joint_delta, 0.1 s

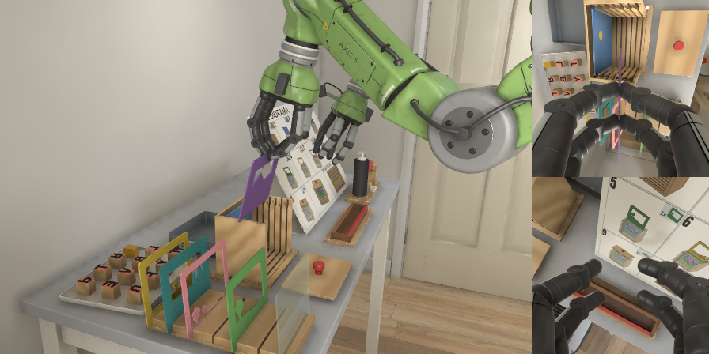R joints 18 -21 34 109 65 -130 97, 450 -236 180, 37 21 -91, 49 -87 0, 34, tips 18 -25 147, 18 25 147, -18 25 147, -18 -25 147. L joints -22 -19 61 88 110 153 135, 463 67 253, 26 -2 -97, -97 -1 -26, 0, tips 18 4 145, 18 -6 145, -18 -6 145, -18 5 145. Torso joints 806. Base. Camera 189 748 427, 37 -88 -29, -92 -39 1

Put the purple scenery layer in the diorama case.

R501500500500501500500501t500500500i500500500m500500500r500500500 L503647498315499553473501t500468477i500544463m500543465r500458464 B500500500
